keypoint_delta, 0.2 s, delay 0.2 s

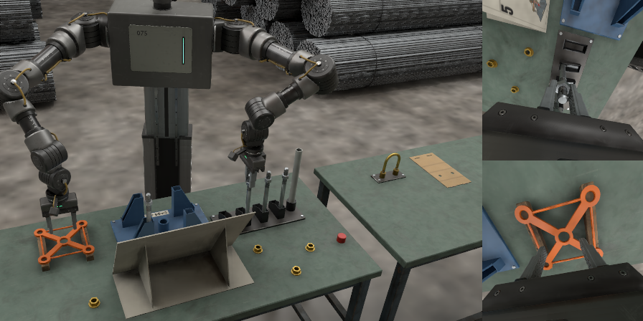R -521 1142 1317, 0 100 0, -92 0 -38, 64. L 99 1025 1475, 0 100 1, -39 -1 92, 24. Base. Camera 1230, 4 54 84, 100 -7 0

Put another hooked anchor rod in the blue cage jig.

R500500500 L500468501509501478490501522 B500500500
